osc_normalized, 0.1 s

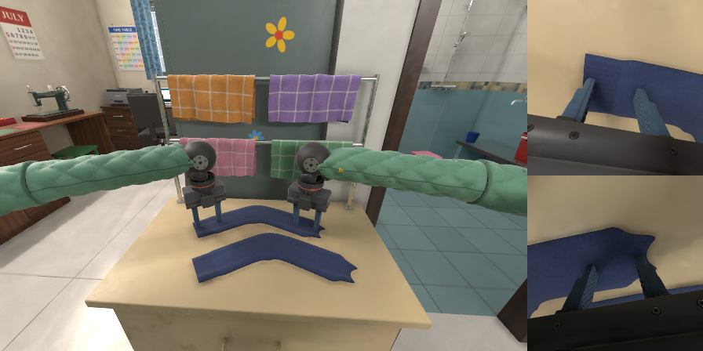R 674 -64 819, 0 0 -100, -38 -92 0, 50. L 655 231 820, 0 0 -100, 53 -85 0, 52. Base. Head 6 26. Camera 153 11 1232, 89 9 -44, 10 -99 0

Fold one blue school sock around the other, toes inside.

[0.000, -0.002, -0.007, 0.000, 0.000, 0.000, 0.09, 0.000, 0.000, -0.007, 0.000, 0.000, 0.000, 0.06, 0.000, 0.000, 0.000, 0.000, 0.000]
